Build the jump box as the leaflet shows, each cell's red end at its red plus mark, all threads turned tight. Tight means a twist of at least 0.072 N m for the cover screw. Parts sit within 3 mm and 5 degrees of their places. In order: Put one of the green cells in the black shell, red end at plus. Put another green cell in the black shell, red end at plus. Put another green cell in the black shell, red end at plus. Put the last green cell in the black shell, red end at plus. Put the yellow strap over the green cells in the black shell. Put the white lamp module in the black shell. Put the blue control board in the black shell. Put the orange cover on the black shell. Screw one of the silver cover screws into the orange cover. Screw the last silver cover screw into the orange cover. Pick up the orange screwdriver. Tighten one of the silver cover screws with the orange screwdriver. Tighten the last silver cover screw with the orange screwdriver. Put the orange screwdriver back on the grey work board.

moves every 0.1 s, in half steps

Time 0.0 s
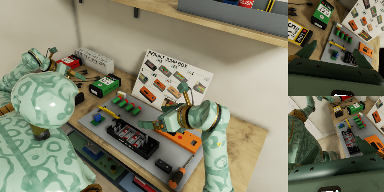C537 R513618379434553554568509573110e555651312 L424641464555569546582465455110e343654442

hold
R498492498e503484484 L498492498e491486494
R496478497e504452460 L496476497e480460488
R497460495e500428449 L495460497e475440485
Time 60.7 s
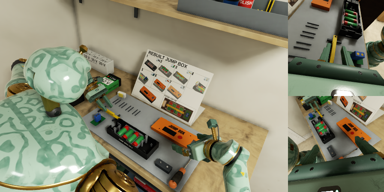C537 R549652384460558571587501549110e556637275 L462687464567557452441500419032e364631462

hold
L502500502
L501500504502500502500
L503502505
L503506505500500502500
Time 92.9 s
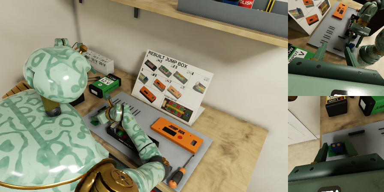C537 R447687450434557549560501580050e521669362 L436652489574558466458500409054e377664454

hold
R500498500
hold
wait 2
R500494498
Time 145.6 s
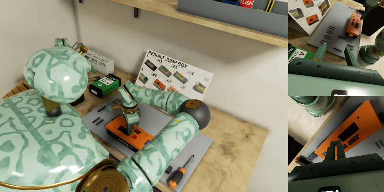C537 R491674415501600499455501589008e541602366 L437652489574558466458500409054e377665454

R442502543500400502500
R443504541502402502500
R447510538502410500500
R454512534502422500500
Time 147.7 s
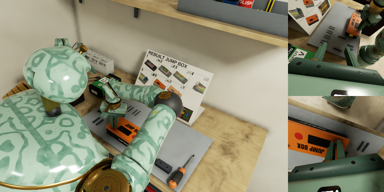C537 R473681427499600500401499510008e525606379 L437652489574558466458500409054e377664454

hold
R498506500
R498512500500506500500
R500508500500544500500
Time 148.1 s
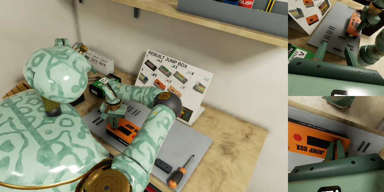C537 R473683427499600500401499517008e525607379 L437652489574558466458500409054e377664454

R500502500500582500500
R500500500500598500500
R500500500502602500500
R500500500502604500500
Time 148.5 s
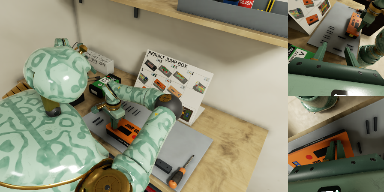C537 R473683427499600501439499579008e526609379 L436652489574558466458500409054e377664454

R500500500500604500500
R500500500500602500500
R500500500502602500500
R500500500502602500500e506520499
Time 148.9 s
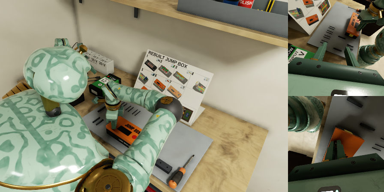C537 R473683427500600501513499599008e526612379 L437652489574558466458500409054e377664454

R500500498500602500500
R500500498500604500500
R500500498500604500500
R500500498500602500500
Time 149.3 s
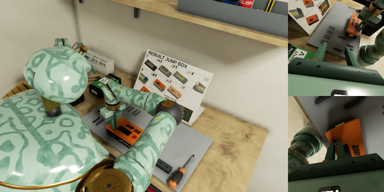C537 R473683427501600501580499560008e527616379 L436652489574558466458500409054e377665454

R500500498500602498500
R500500498500602498500e500524500
R500500498502602500500
R500500498502604500500
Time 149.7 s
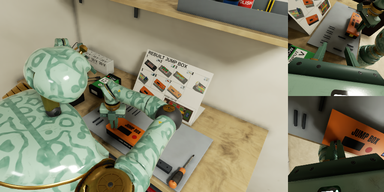C537 R473683427501600501599499486008e527621379 L437652489574558466458500409054e377664454

R500500498500604500500
R500500498500602500500
R498498498500602500500
R498498498500602500500
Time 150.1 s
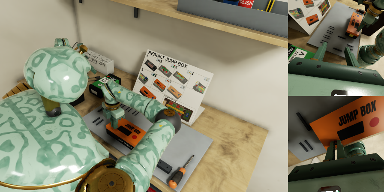C537 R473683427501600499568498426008e527625379 L437652489574558466458500409054e377665454

R498500498500602500500e498532498
R498498498500602500500
R498498500502604500500
R498498500502604500500
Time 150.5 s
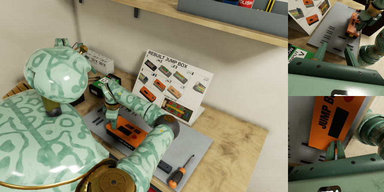C537 R474683427501600499485499401008e527632379 L437652489574558466458500409054e377665454

R498498500502602500500
R498498500502602500500e498518498
R498498500502598502500
R498498500502582502500
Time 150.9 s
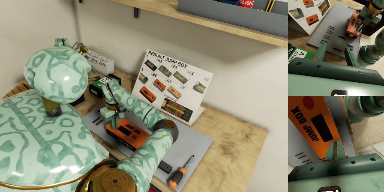C537 R473683427499600499422499438008e526637378 L437652489574558466458500409054e377665454

R498498500500562500510
R498498500500534500508
R498498500500512500500
hold
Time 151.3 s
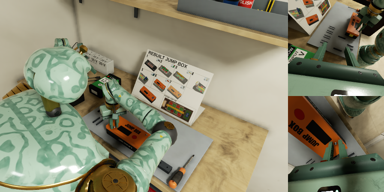C537 R473683427499600499410499457016e526639378 L437652489574558466458500409054e377665454

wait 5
R500500498
hold
hold
hold
R500498500500456500500
R500498498500410500500
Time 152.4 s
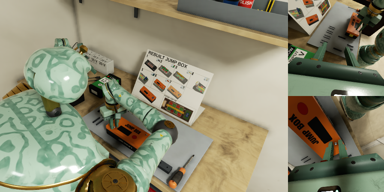C537 R473683427500600499423499437016e526638378 L437652489574558466458500409054e377665454

R502500498500396500500
R500500498500396500500
R500498500498394500500
R500498500498394500500
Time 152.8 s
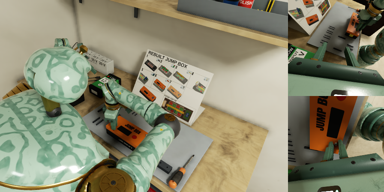C537 R474683427501600498492499400016e527630379 L437652489574558466458500409054e377665454

R500498500500394502500
R500498498500394502500e502478500
R500498498500394500500
R500500500500394500500
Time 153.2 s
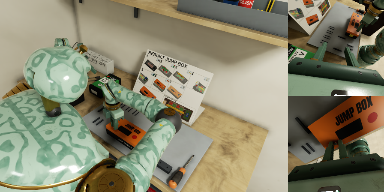C537 R474683427501600499567499426016e527624379 L437652489574558466458500409054e377664454

R500500500500394500500
R500500500500396500500
R500498498500396500500
R500498500500394500500e500484500
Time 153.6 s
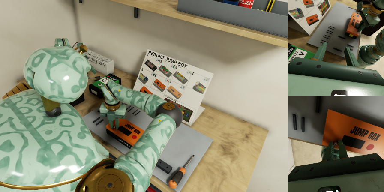C537 R474683427502600500600498497016e527618379 L437652489574558466458500409054e377665454

R500498500500394500500
R500498500500394500500
R500498498500394500500
R498498498498394500500
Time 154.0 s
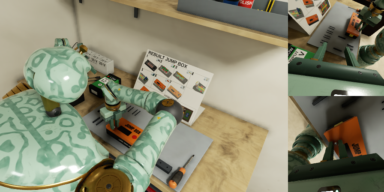C537 R474683427501600501571498571016e527614379 L437652489574558466458500409054e377665454

R500500500498394500500
R500500500500394502500
R498500498500394502500
R500498498500396500500e498490500
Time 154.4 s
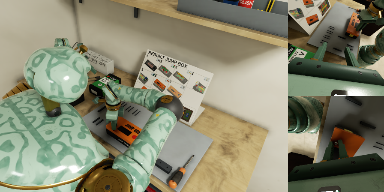C537 R473683427500600501498499600016e526611379 L437652489574558466458500409054e377665454

R500498500500396500500
R500500500500394500500
R498500500500394500500
R498498498500394500500
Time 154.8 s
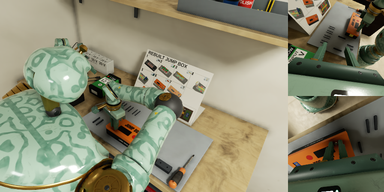C537 R473683427499600501426498567016e526608379 L437652489574558466458500409054e377664454

R500498498498394500500
R500498498498398500500
R500498500500414500500e498500502
R500500498500436500484
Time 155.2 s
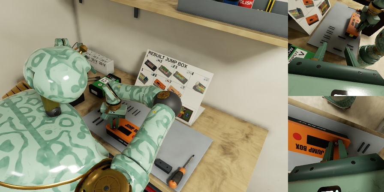C537 R473683427499600500400499504015e525606379 L437652489574558466458500409054e377664454

R500500498500464500500
R500498500500486500500
hold
hold
hold
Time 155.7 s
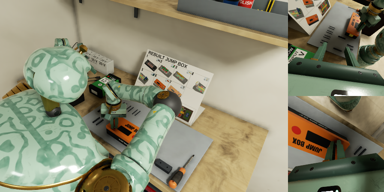C537 R473683427499600499400499492008e524606380 L437652489574558466458500409054e377664454

R500498500500546500500
R500500500500590500500
R500500500500604500500
R500498500502606498500
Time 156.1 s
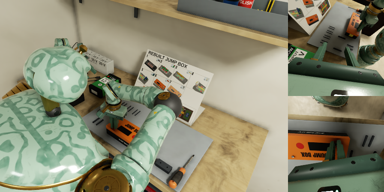C537 R473683427499600500410499545008e525607379 L437652489574558466458500409054e377664454

R500498500502606498500
R502498500500606500500
R502498500500606500500
R502498498502606500500
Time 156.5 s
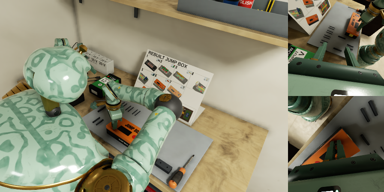C537 R473683427499600501471499596008e526609379 L436652489574558466458500409054e377664454

R502498498502606500500
R502498498500606498500e504520501
R502498498500606498500
R500500498500606500500
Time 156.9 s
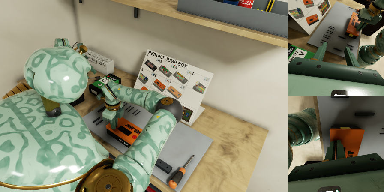C537 R473683427501600501549498587008e527613379 L436652489574558466458500409054e377665454

R500498498500606500500
R500498498500606500500
R500498498500606500500
R500498498500606500500
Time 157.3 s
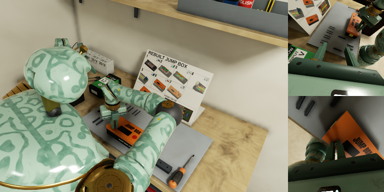C537 R474683427501600500597499524008e527617379 L437652489574558466458500409054e377665454

R500498498500606500500
R500498498502606500500
R498498498502606498500
R498498498500606500500
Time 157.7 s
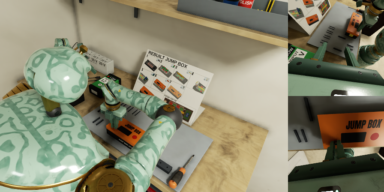C537 R474683427502600500584499446008e527621379 L437652489574558466458500409054e377665454

R498498498500606500500e500532498
R498498498500606500500
R498498498500606500500
R498498500502604500500
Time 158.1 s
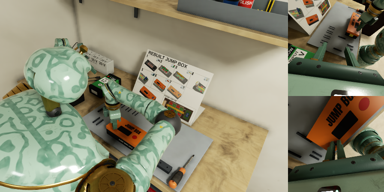C537 R474683427501600498519498402008e527627379 L437652489574558466458500409054e377665454

R498498500502604500500
R496498499502606502500
R496498499502606502500
R496498501502602500500
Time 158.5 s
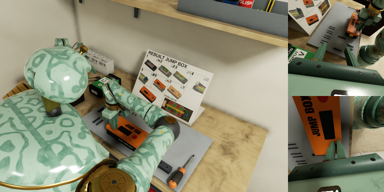C537 R474683426500600498442499419008e527634378 L437652489574558466458500409054e377665454

R496498501502586500500
R496498501502564500510
R498498500500536502508
hold
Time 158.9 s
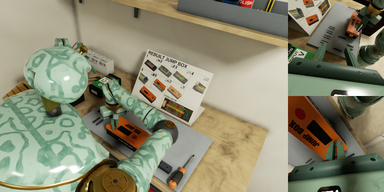C537 R474683426499600498410499456008e526637378 L437652489574558466458500409054e377665454

hold
R498498500502500500500
hold
hold
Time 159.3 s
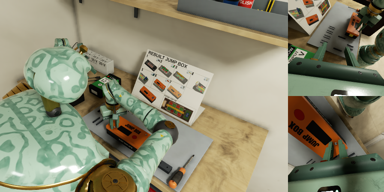C537 R473683427499600499410499457016e526638378 L436652489574558466458500409054e377665454

hold
hold
R500500500500454500500
R500500500500408500500
R500498498498394500500e501474504
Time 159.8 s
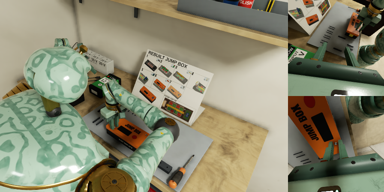C537 R474683427500600499437499422016e527635378 L437652489574558466458500409054e377665454

R500498498498396500500
R500500500500396500500
R500500500500394500500
R500498498500394500500
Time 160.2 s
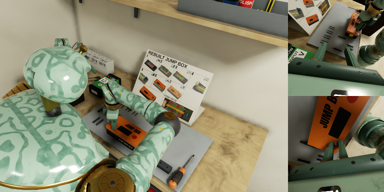C537 R474683427501600498512498401016e527628379 L437652489574558466458500409054e377665454

R500498498500394500500
R500498500500394500500
R500498500500394500500
R500498498498394500500
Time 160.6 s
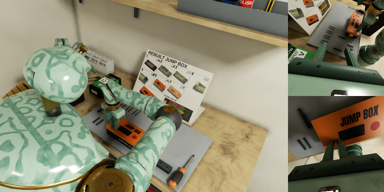C537 R474683427502600500581498441016e527622379 L437652489574558466458500409054e377665454

R500498498498394500500e500482500
R500500500500396502500
R500500500500396502500
R500498500500394500500
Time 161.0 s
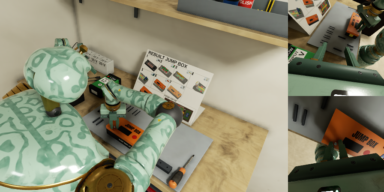C537 R474683427501600500599499517016e527618379 L437652489574558466458500409054e377665454

R498498500500394500500
R498500498500394500500
R500498498500394500500
R500498500500394500500
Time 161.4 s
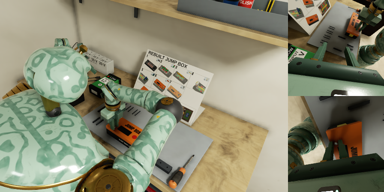C537 R474683427501600502555498583016e527613379 L437652489574558466458500409054e377665454

R500498500498394500500e498492500
R500500498498394500500
R498500498500394502500
R498498500500394502500
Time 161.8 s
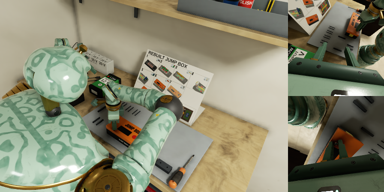C537 R473683427499600501477499597016e526610379 L437652489574558466458500409054e377664454

R500498500500396500500
R500500498500394500500
R500500498500394500500
R500498498500394500500
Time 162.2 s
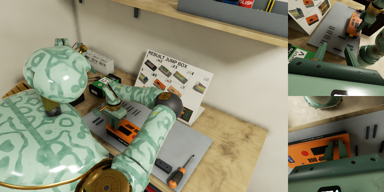C537 R474683427499600501414499551016e525607379 L437652489574558466458500409054e377664454

R500498500498398500500
R498498500500414500500
R498500498500436500484
R500500498500464500500
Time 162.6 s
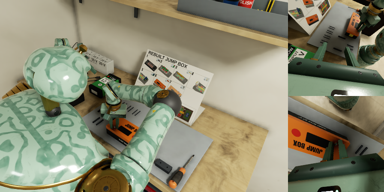C537 R473683427499600500400499495016e524605379 L437652489574558466458500409054e377664454

R500498500500488500500
R500498500
hold
R500500498
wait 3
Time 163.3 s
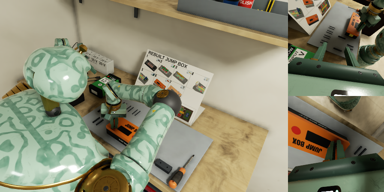C537 R473683427499600500400499493007e524605379 L436652489574558466458500409054e377664454

R500500498500544500500
R500500498500590500500e506516501
R500500498500604500500
R500500498500606500500
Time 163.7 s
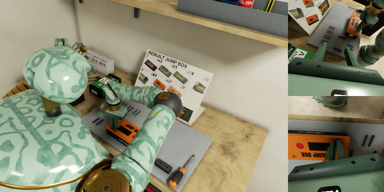C537 R473683427499600500411499545007e525607379 L436652489574558466458500409054e377665454

R500500500500606500500
R500500500500606500500
R500500500500606500500
R500500498500606500500
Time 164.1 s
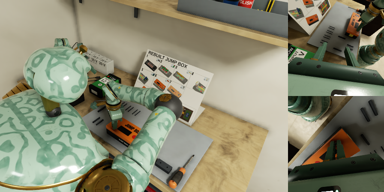C537 R473683427499600501462499592007e526609379 L436652489574558466458500409054e377665454

R500500498502606498500
R500500498502606498500
R500500498500606500500
R500500498500606500500e504524501
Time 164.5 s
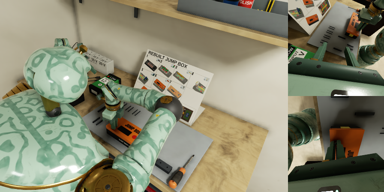C537 R473683427501600501550499587007e526612379 L436652489574558466458500409054e377665454

R500500498500606500500
R500500498502606500500
R500500498502606500500
R500500498500606500500
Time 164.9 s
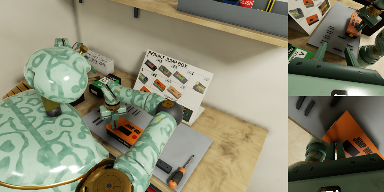C537 R473683427501600501594498534007e527616379 L437652489574558466458500409054e377665454

R500500498500606500500
R500500498500604500500
R500500498500604500500
R500500498500606500500
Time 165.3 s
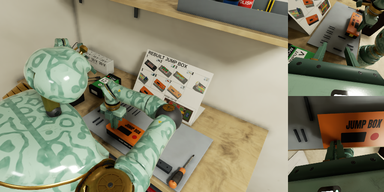C537 R474683427501600500585499447007e527621379 L437652489574558466458500409054e377665454

R500500498500606500500
R500500498500606500500e500532498
R498500498500606500500
R498500498500606500500
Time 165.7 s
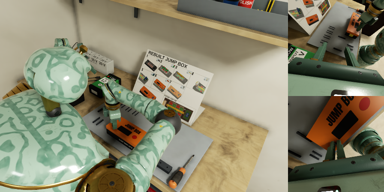C537 R474683427501600499529498404007e527627379 L436652489574558466458500409054e377665454

R498500498500606500500
R498500498502606500500
R498500500502606500500
R498500500500602502500
